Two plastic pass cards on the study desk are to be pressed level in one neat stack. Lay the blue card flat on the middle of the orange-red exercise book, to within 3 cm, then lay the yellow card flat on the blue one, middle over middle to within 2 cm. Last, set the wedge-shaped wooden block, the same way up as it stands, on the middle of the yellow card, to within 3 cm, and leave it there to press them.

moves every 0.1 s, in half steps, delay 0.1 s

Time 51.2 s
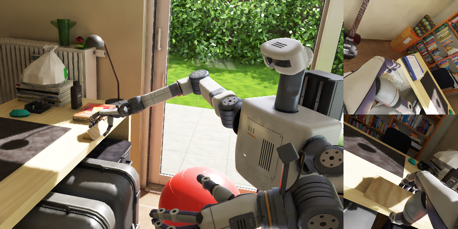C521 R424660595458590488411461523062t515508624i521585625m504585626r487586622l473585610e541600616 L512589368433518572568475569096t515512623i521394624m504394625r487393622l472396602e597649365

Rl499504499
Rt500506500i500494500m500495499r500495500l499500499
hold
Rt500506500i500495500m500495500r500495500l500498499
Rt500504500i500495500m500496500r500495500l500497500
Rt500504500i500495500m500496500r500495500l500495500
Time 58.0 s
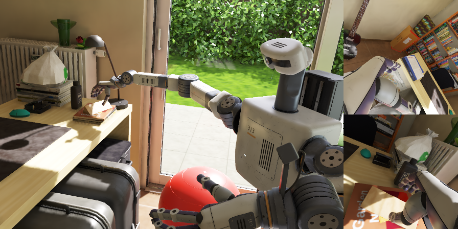C521 R413637651460592498420466550064t515507624i521587625m504586625r488587622l473587609e529601611 L512589368433518572568475569096t515512623i521394624m504394625r487393622l472396602e597649365

R564454453l500502500
R575478442
R581494438
R579498436e585444508
R581498436
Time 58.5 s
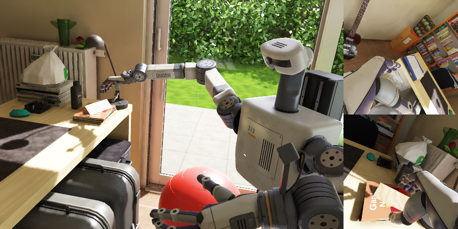C521 R429631639459591499421465550064t516507624i521587625m504586625r488587622l473589609e547587615 L512589368433518572568475569096t515512623i521394624m504394625r487393622l472396602e597649365

R577496438
R565496449
R548500461
R525502479
hold
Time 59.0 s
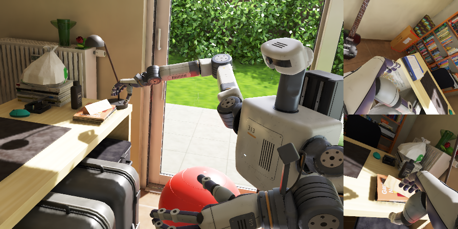C521 R444630626459591499421465550064t516507624i521587625m504586625r488587622l473589609e564579616 L513589368433518572568475569096t515512623i521394624m504394625r487393622l472396602e597649365

hold
hold
hold
hold
R500500500
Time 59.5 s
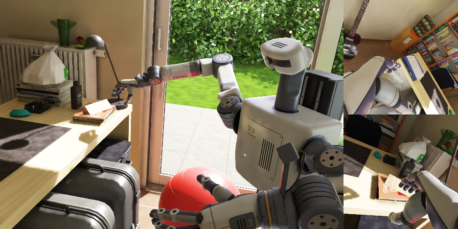C521 R445630625460591498420466550064t516507624i521587625m504586625r488587622l473589609e565579615 L512589368433518572568475569096t515512623i521394624m504394625r487393622l472396602e597649365

hold
hold
hold
hold
hold
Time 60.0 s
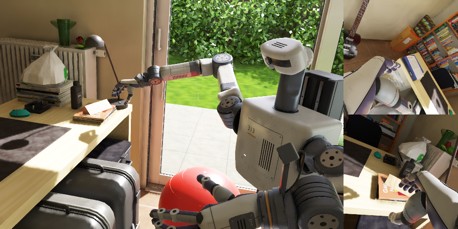C521 R445630625460592498420466550064t516507624i521587625m504586625r488587622l473589609e565579615 L512589368433518572568475569096t515512623i521394624m504394625r487393622l472396602e597649365

done
